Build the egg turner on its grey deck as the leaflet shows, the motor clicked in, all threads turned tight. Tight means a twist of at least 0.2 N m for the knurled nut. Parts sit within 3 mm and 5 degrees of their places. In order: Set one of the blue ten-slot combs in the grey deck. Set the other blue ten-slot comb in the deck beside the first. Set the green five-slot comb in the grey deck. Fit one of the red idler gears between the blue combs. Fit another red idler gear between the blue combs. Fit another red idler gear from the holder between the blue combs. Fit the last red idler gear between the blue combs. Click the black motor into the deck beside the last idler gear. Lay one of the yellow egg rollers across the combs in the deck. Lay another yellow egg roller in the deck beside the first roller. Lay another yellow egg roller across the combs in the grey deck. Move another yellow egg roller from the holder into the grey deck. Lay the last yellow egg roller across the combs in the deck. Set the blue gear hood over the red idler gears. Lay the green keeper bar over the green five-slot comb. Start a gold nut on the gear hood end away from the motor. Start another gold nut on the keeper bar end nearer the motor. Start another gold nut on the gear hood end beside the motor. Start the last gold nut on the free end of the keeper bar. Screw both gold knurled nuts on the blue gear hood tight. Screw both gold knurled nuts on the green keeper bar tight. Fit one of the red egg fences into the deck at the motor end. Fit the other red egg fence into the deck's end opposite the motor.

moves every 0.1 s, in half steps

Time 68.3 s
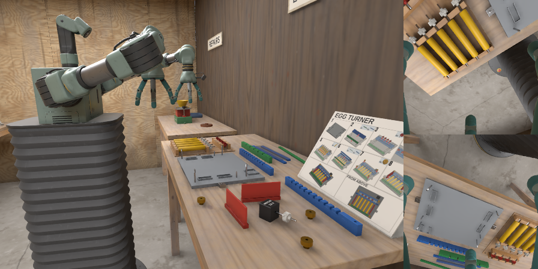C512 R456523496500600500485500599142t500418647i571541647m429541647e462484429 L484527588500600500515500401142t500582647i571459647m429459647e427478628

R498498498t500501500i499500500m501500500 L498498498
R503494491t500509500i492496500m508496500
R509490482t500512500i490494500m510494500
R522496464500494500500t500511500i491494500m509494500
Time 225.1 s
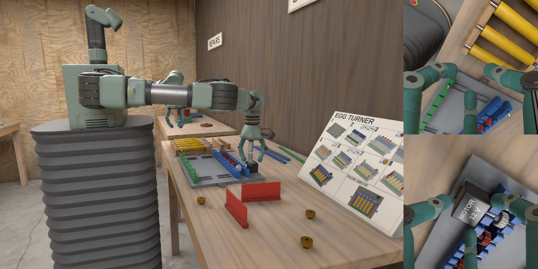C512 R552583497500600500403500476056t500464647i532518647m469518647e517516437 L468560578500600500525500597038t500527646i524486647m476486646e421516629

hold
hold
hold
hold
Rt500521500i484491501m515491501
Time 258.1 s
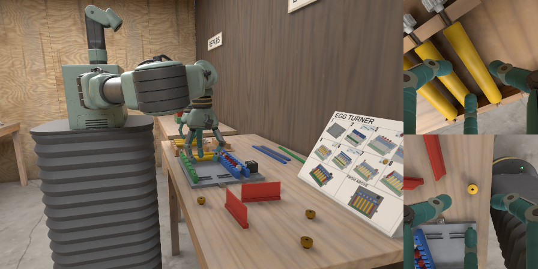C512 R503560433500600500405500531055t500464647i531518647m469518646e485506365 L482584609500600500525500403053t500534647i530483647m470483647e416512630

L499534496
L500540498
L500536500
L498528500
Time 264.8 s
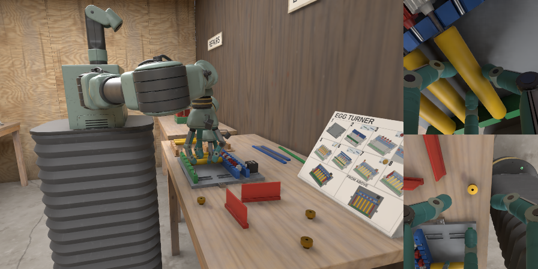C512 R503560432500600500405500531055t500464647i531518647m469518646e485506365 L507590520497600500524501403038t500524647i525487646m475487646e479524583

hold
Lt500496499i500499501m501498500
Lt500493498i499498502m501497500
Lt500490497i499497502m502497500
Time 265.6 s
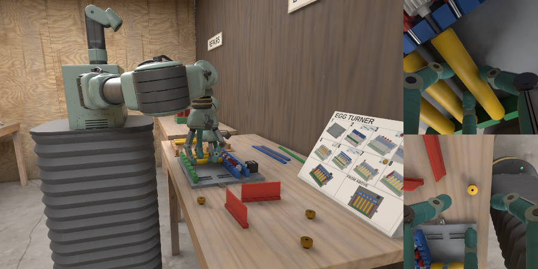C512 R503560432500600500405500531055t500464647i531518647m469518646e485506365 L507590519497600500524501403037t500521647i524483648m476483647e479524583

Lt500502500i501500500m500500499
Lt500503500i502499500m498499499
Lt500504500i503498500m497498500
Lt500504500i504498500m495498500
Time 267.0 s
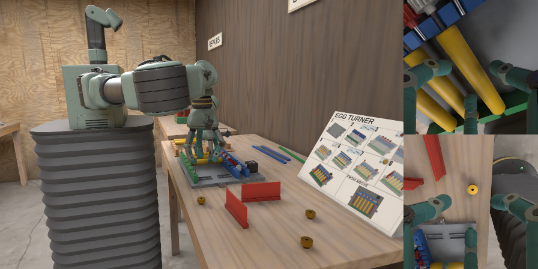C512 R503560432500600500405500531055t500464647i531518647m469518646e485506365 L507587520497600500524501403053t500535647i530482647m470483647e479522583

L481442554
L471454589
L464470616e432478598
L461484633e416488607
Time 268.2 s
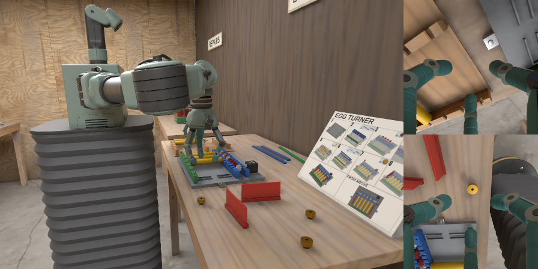C512 R503560432500600500405500531055t500464647i531518647m469518646e485506365 L490579580499600500524500403053t500535647i530482647m470483647e439512622

L458498638500498498500
L458498638
L458498638
L460500637
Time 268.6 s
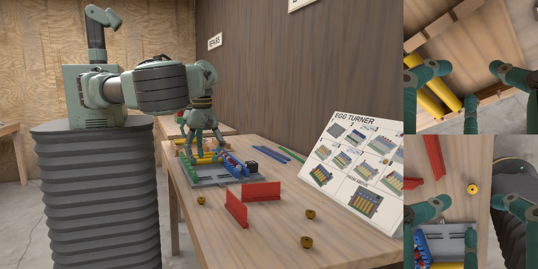C512 R503560433500600500405500531055t500464647i531518647m469518646e485506365 L484579602499600500524500403053t500535647i530482647m470483647e422510629

L461506631502500500500
L465518612
L473530586
L483528552502500500500
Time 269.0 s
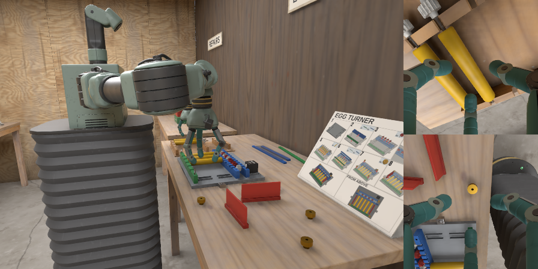C512 R503560433500600500405500531055t500464647i531518647m469518646e485506365 L479582620500600500524500403053t500534647i530482647m470483647e412511631

hold
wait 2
L498498498
hold
hold
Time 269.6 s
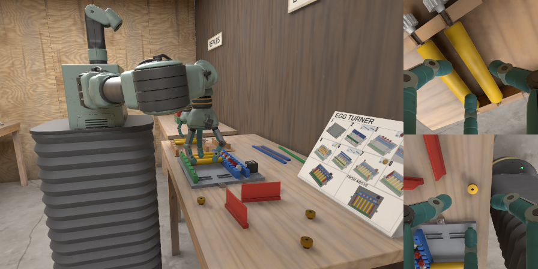C512 R503560433500600500405500531055t500464647i531518647m469518646e485506365 L479584622500600501525501403053t500534647i530482647m470483647e410511631

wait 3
L499510496
L499522494498500498500
L497534494
L497538496
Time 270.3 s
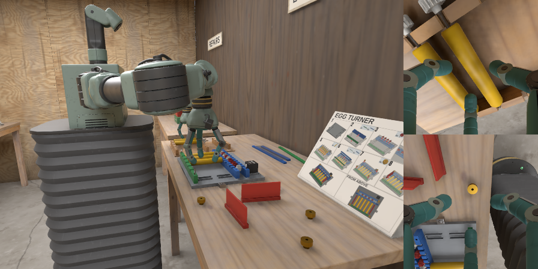C512 R503560433500600500405500531055t500464647i531518647m469518646e485506365 L479586621500600500525500403053t500534647i530482647m470483647e411512631

L497536496
L500528498
L498518498
hold
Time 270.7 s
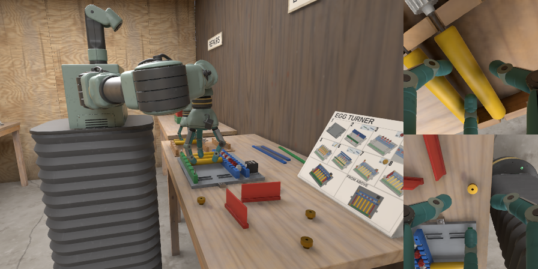C512 R503560433500600500405500531055t500464647i531518647m469518646e485506365 L479592621500600500525500403053t500534647i530482647m470483647e411514631

hold
hold
hold
Lt500487500i495503500m505503500
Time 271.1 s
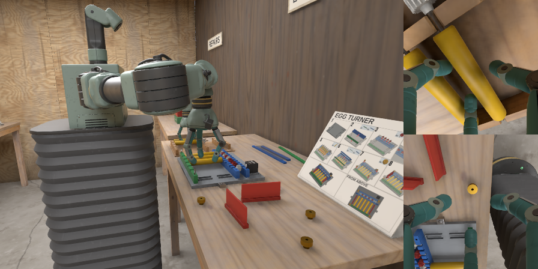C512 R503560433500600500405500531055t500464647i531518647m469518646e485506365 L479592621500600500525500403052t500534647i530483647m470483647e411514631

hold
Lt500489500
hold
Lt500494499i497502500m503502500
Lt500492498i496504499m504503500
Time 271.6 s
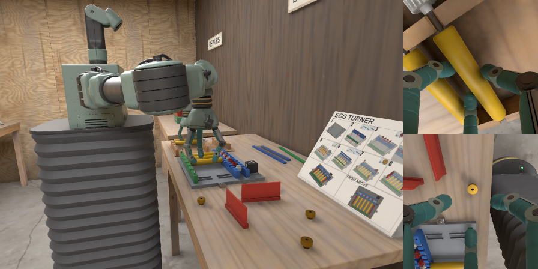C512 R503560433500600500405500531055t500464647i531518647m469518646e485506365 L479592621500600500525500403039t500523648i525485647m475485647e411514631

Lt500490497i495505498m505504499
Lt500489496i495506498m505505499
Lt500488494i495506497m504506497
Lt500487494i495507497m503507497
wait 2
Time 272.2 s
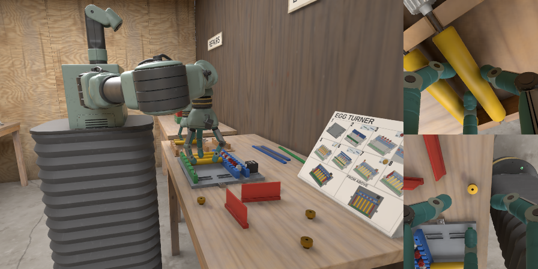C512 R503560433500600500405500531055t500464647i531518647m469518646e485506365 L479592621500600500524500403036t500522647i524485646m476485646e411514631

L500488500
L500478500
L500466498
L499456494
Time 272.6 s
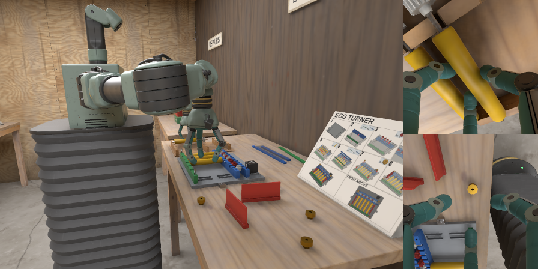C512 R503560433500600500405500531055t500464647i531518647m469518646e485506365 L479589621500600500525500403036t500522647i524485646m476485646e411513631

L504448477t500499500i501502501m499502501
L509442458t500498500i502503501
L515446434i502504501m499503501
L515456424t500495498i501506499m499505500
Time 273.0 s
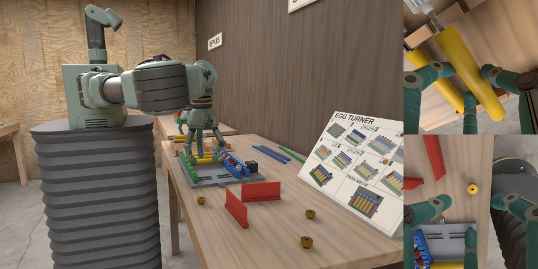C512 R503560433500600500405500531055t500464647i531518647m469518646e485506365 L480581614500600500524500403038t500523648i525485648m475485647e412511631

L511470439t500492497m499506499
Lt500490495i499506497m499506498
hold
hold
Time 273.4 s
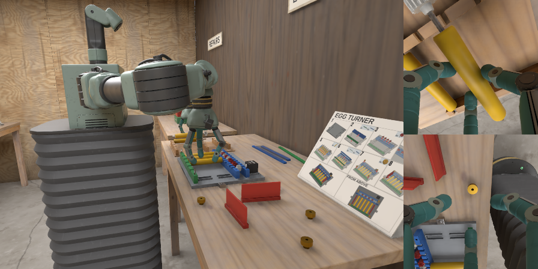C512 R503560433500600500405500531055t500464647i531518647m469518646e485506365 L482578608500600500525500403037t500523647i525486646m475486646e415510630

L498498498t500496499i499500501m501500500
Lt500495499
L501496482t500493499i498500502
L507490450t500491498i498502501m501503500
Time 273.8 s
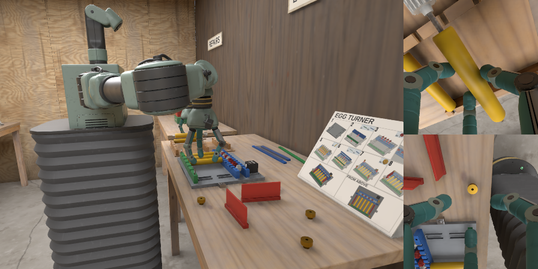C512 R503560433500600500405500531055t500464647i531518647m469518646e485506365 L482578607500600500525500403038t500522647i525483648m475483647e415510630

L513484412t500491498i497505500m501505500
L516480383t500491497i497508498m501507499
L517480367
L515484359e594498471
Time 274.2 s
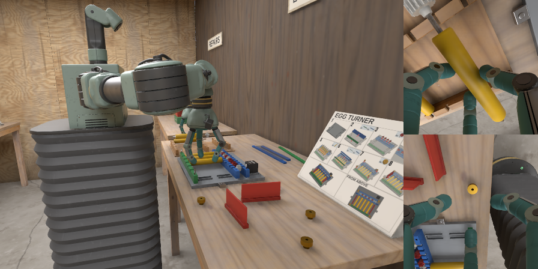C512 R503560433500600500405500531055t500464647i531518647m469518646e485506365 L484575589500600500525500403037t500521648i524483648m475484647e424510628

L515488357t500500499i501503498m501502499e603498463
L517490357500500500500t500500497i502505497m501504498
L519494356t500499496i504506497m501505497
L523496358t500496495i503506497m501506497
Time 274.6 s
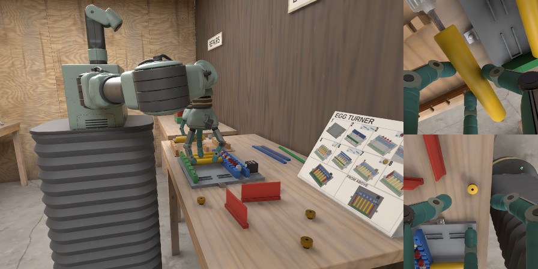C512 R503560433500600500405500531055t500464647i531518647m469518646e485506365 L487574566500600500525500403038t500525646i526487645m476486645e441510622

L527500359t500493496i501505499m501505499
L534502360t500489498i499503501m500505501
L540504363
L545506364
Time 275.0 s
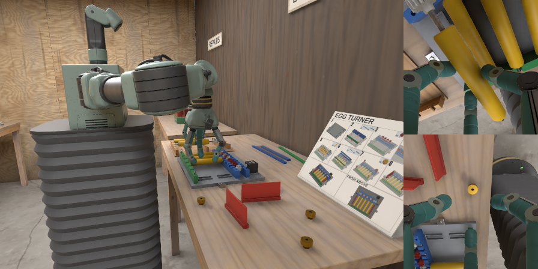C512 R503560432500600500405500531055t500464647i531518647m469518646e485506365 L493575543500600500525500403038t500523647i526486646m475486647e461513608

L551508367
L553512368
L558516372
L559524376
